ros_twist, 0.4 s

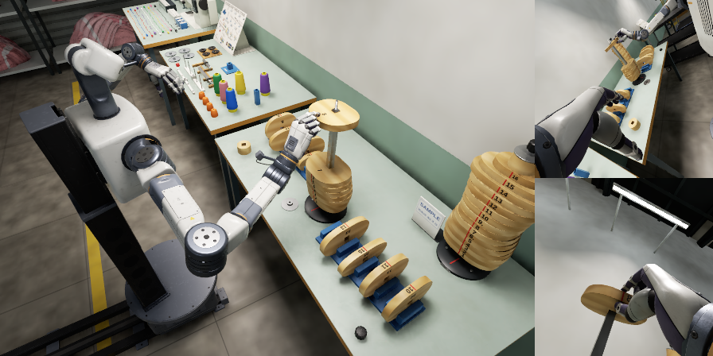R 522 -442 440, 100 2 3, -3 1 100, 7, tips 15 31 124, 16 62 126, 7 45 63, -10 43 56, -22 41 51. L 355 251 334, 12 -32 -94, -32 88 -34, 96, tips 15 12 123, 21 -106 124, 4 -106 125, -13 -107 122, -28 -104 102. Base. Camera -110 -998 998, 44 58 -69, 76 -65 -6

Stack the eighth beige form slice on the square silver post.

right_twist: {linear: {x: -0.001, y: -0.001, z: -0.198}, angular: {x: 0.00, y: 0.00, z: -0.02}}
right_gripper: {position: 0.000}
right_thumb: {thumb_x: 0.000, thumb_y: 0.000, thumb_z: 0.000}
right_index: {index_x: 0.000, index_y: 0.000, index_z: 0.000}
right_middle: {middle_x: 0.000, middle_y: 0.000, middle_z: 0.000}
right_ring: {ring_x: 0.000, ring_y: 0.000, ring_z: 0.000}
right_little: {little_x: 0.000, little_y: 0.000, little_z: 0.000}
left_twist: {linear: {x: 0.000, y: 0.000, z: 0.000}, angular: {x: 0.00, y: 0.00, z: 0.00}}
left_gripper: {position: 0.096}
left_thumb: {thumb_x: 0.000, thumb_y: 0.000, thumb_z: 0.000}
left_index: {index_x: 0.000, index_y: 0.000, index_z: 0.000}
left_middle: {middle_x: 0.000, middle_y: 0.000, middle_z: 0.000}
left_ring: {ring_x: 0.000, ring_y: 0.000, ring_z: 0.000}
left_little: {little_x: 0.000, little_y: 0.000, little_z: 0.000}
cmd_vel: {linear: {x: 0.000, y: 0.000}, angular: {z: 0.000}}
